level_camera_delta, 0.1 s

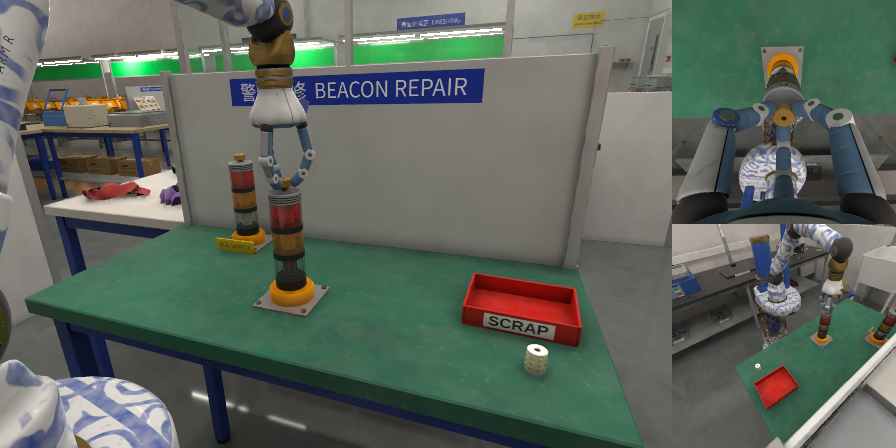R -96 156 687, 1 100 -1, 61 -2 -79, 21, tips 0 -18 147, 16 9 146, -17 9 147. Base. Camera 389, -1 33 94, 100 3 0

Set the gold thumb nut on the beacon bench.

R500500499499444501485t500514494i484490491m517491491 B500500500
